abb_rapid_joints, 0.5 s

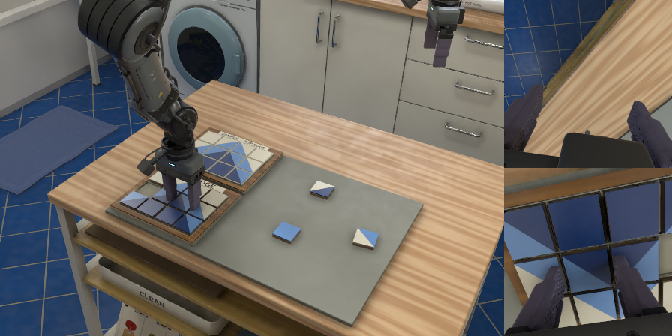R joints -46 37 -57 92 28 -35 -15, -131 -220 44, 0 0 -100, -87 49 0, 54. L joints 7 -3 -18 95 -1 -102 19, 451 106 253, 0 0 -100, 0 -100 0, 94. Torso joints 756. Base. Camera 58 -1202 849, -3 81 -59, 100 4 0
T_ROB_R: MoveAbsJ [-46.3,37.1,-57.0,92.3,27.8,-35.4,-15.4], vmax, fine, tool0;
T_ROB_R: g_MoveTo 54.0;
T_ROB_L: MoveAbsJ [7.0,-2.5,-18.5,94.6,-0.6,-102.0,19.3], vmax, fine, tool0;
T_ROB_L: g_MoveTo 94.0;
Set_torso [755.8];
Set_base [0.0,0.0,0.0];

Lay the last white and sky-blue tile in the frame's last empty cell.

T_ROB_R: MoveAbsJ [-46.8,38.6,-56.7,95.2,28.1,-36.9,-16.0], vmax, fine, tool0;
T_ROB_R: g_MoveTo 60.0;
Set_base [-0.1,0.0,0.0];
